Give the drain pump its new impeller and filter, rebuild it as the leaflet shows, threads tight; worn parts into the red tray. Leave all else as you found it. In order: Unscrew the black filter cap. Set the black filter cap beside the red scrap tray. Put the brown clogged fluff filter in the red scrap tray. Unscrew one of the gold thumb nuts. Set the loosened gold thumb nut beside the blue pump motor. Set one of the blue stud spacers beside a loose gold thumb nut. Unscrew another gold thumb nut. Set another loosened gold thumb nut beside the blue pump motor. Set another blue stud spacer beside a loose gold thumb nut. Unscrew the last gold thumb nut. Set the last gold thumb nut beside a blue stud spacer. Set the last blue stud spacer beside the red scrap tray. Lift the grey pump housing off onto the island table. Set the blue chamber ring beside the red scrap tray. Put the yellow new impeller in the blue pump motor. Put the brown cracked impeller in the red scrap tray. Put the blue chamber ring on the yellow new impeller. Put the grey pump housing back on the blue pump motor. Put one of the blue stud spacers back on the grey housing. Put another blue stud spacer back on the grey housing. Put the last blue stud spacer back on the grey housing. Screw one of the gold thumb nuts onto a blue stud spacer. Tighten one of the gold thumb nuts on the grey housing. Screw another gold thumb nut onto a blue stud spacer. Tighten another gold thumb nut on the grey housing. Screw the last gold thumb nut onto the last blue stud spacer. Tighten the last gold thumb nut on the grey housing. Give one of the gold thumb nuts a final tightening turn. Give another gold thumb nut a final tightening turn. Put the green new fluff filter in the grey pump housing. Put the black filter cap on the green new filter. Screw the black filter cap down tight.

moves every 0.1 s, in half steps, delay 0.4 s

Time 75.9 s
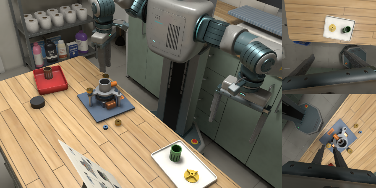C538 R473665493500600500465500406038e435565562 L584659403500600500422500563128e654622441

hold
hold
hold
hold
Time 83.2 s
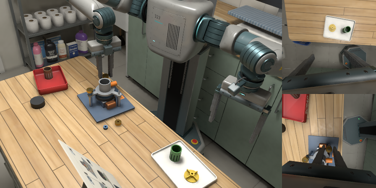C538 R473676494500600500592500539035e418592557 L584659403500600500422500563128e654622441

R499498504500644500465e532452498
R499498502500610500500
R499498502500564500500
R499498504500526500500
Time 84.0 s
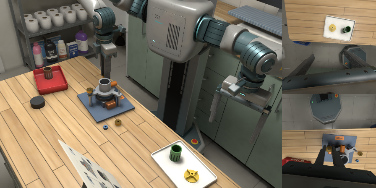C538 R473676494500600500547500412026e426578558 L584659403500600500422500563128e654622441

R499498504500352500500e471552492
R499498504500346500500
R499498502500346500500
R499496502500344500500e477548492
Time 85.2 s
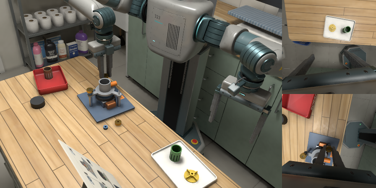C538 R473676494500600500571500571026e417595556 L584659403500600500422500563128e654622441

R501496504500344500500e492536493
R501496504500344500500
R501496504500344500500
R501496504500346500500e497532491
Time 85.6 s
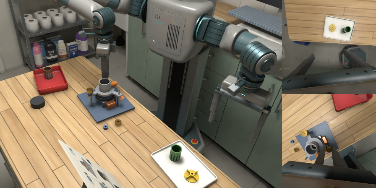C538 R473676494500600500490500600026e415602555 L584659403500600500422500563128e654622441

R501496504500348500500
R501496504500350500500
R501496504500352500500e499526491
R501496504500380500500
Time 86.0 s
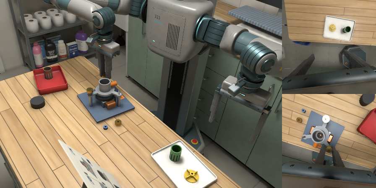C538 R473676494500600500417500556026e413608554 L584660403500600500422500563128e655622441

R501496504500426500500
hold
hold
hold
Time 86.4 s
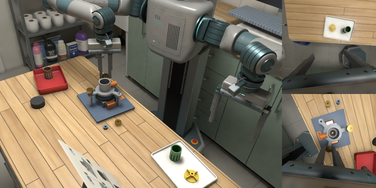C538 R473676494500600500403500474026e412613553 L584660403500600500422500563128e654622441

hold
R498496506500500500510
R498496506500500500509
hold
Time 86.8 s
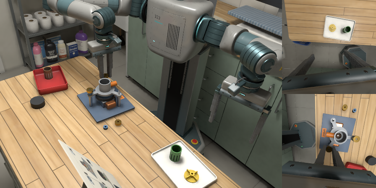C538 R473676494500600500417500445026e412614553 L584660403500600500422500563128e654622441

hold
R501500503500512500500
R502500501500552500500
R501498503500596500500
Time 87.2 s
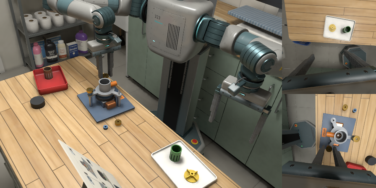C538 R473676494500600500417500444035e412614553 L584659403500600500422500563128e654622441

R499498502500630500500e506474502
R499498502500644500500
R499498502500650500500
R501498503500652500500
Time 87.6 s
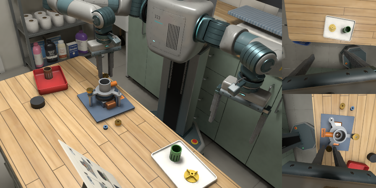C538 R473676494500600500410500457035e412614553 L584660403500600500422500563128e654622441

R501498504500654500500e507468504
R499498504500656500500
R499498504498656499500
R499498502498656499500e511464506
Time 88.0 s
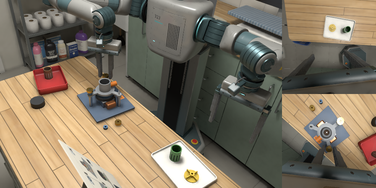C538 R473676494500600500406500535035e413610554 L584659403500600500422500563128e654622441

R499498502500656500500
R501498503500656500500
R501498503500656500500e513460504
R499498504498656499500
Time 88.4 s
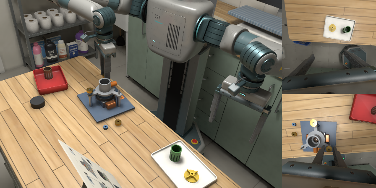C538 R473676494500600500467500594035e414604555 L584660403500600500422500563128e654622441

R499498504498656499500
R499498504498656499500e518458504
R499498502500656500500
R501498503500656500500
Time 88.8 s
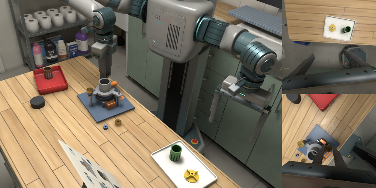C538 R473676494500600501552500586035e416598556 L584660403500600500422500563128e654622441

R499498502500654500500e527452503
R499498504500654500500
R499498504499656502500
R499498504499650502465
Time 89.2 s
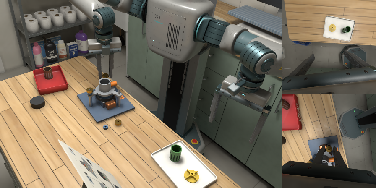C538 R473676494500600500599500515035e419591557 L584659403500600500422500563128e654622441

R499498502499612502500
R499498502500564500500
R499498504
R499498504500502500500
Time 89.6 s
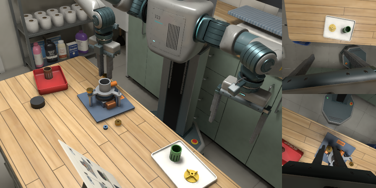C538 R473676494500600500574500433035e423583558 L584660403500600500422500563128e654622441

R499498504500456500500
R499498504500408500500e482528496
R499498504500368500500
R499498504500352500500
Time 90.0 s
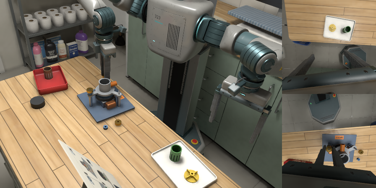C538 R473676494500600500544500410026e426578558 L584660403500600500422500563128e654622441

R499498502500346500500
R499498502500344500500e475552492
R499496502500344500500
R499496502500344500500
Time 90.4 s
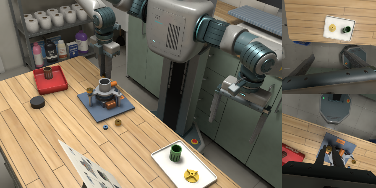C538 R473676494500600500581500442026e424582558 L584660403500600500422500563128e654622441

R499496502500344500500e482546492
R501496503500344500500
R501496503500344500500e486540491
R501496503500344500500
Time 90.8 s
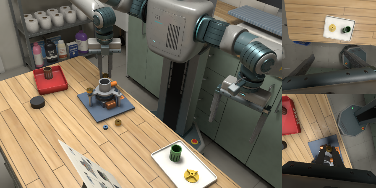C538 R473676494500600500597500526026e419590557 L584660403500600500422500563128e654622441

R501496503500344500500e491538491
R501496503500344500500
R501496503500344500500
R501496504500344500500e492538491
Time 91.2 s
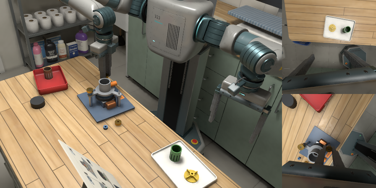C538 R473676494500600500542500591026e416597556 L584659403500600500422500563128e654622441

R501496504502344501500
R501496504502344501500
R501496504502346501500e497532489
R501496504500348500500
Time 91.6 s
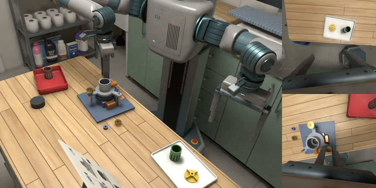C538 R473676494500600500457500590026e414604555 L584660403500600500422500563128e654622441

R501496504500350500500
R501496504500354500500e499526491
R501496504500386500500
R501496504500430500500
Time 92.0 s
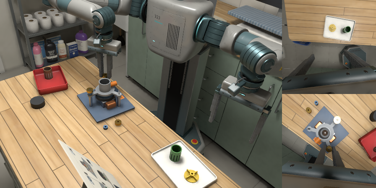C538 R473676494500600500403500524026e413610554 L584660403500600500422500563128e654622441

hold
hold
hold
hold
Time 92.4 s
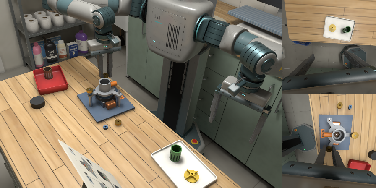C538 R473676494500600500413500451026e412614553 L584659403500600500422500563128e654622441

R499496504500500500510
R499496504500500500509
hold
hold
R499500502500514500500
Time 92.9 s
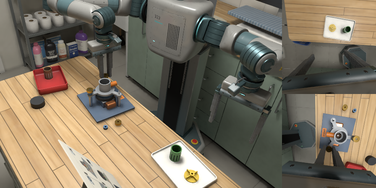C538 R473676494500600500417500445026e412615553 L584660403500600500422500563128e654622441

R501500503500556500500
R501500503500600500500
R501498503500632500500e506474502
R499498502500644500500
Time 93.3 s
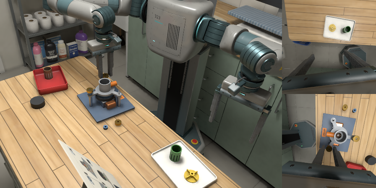C538 R473675494500600500417500444035e412615553 L584659403500600500422500563128e654622441

R499498502500650500500
R499498504500654500500e507468504
R499498504500656500500
R499498504500656500500
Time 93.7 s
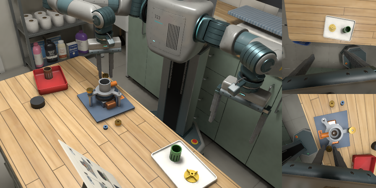C538 R473676494500600500401500485035e413613553 L584660403500600500422500563128e654622441

R501498503498654499500e509466505
R501498503498654499500
R501498503500656500500e511460506
R499498504500656500500
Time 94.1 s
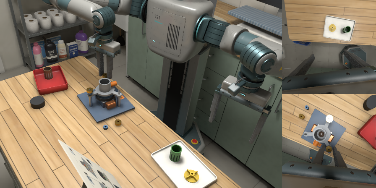C538 R473676494500600500424500565035e414607554 L584659403500600500422500563128e654622441

R499498504500656500500
R499498504498656499500e515460505
R499498504498656499500
R499498502498656499500
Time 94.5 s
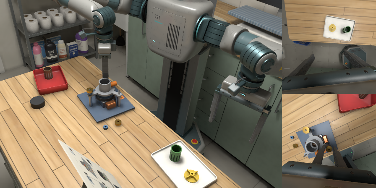C538 R473676494500600500501500600035e415601555 L584659403500600500422500563128e654622441

R501498503500656500500e520456503
R501498503500656500500
R499498502500656500500
R499498504500656500500e528452503
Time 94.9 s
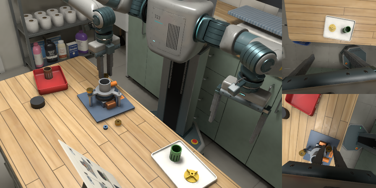C538 R473676494500600500578500563035e417594557 L584660403500600500422500563128e654622441

R499498504500654500500
R499498504500648500465
R499498502499606502500
R499498504499560502500
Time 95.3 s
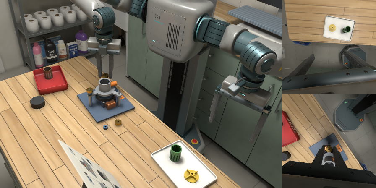C538 R473676494500600500598500480035e421587557 L584660403500600500422500563128e654622441

hold
R499498504500498500500
R499498504500452500500
R499498504500404500500e481532494
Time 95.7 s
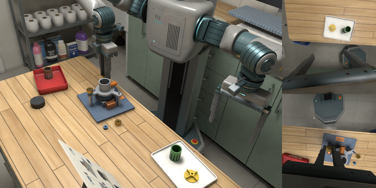C538 R473676494500600500552500415025e425580558 L584659403500600500422500563128e654622441

R499498504500366500500
R499498504500350500500
R499498502500346500500
R499498502500344500500e478550491
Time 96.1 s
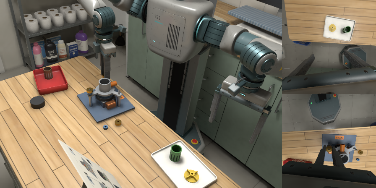C538 R473676494500600500549500413025e425579558 L584660403500600500422500563128e654622441

R499498502500344500500
R499498502500344500500
R499498502500344500500e482546492
R501498503500344500500
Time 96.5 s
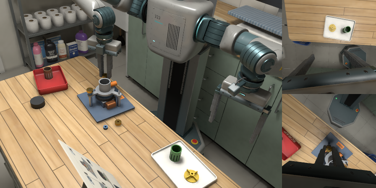C538 R473676494500600500596500473025e421587558 L584659403500600500422500563128e654622441

R501498503500344500500
R501498503500344500500e488540492
R501498503500344500500
R501498503500344500500
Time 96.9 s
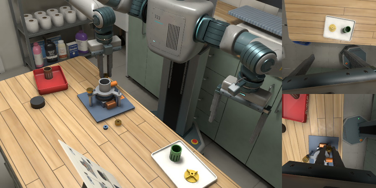C538 R473676494500600500582500557025e417595557 L584659403500600500422500563128e654622441

R501498503500344500500e490538492
R501496504500344500500
R501496504500344500500
R501496504500344500500e494534492
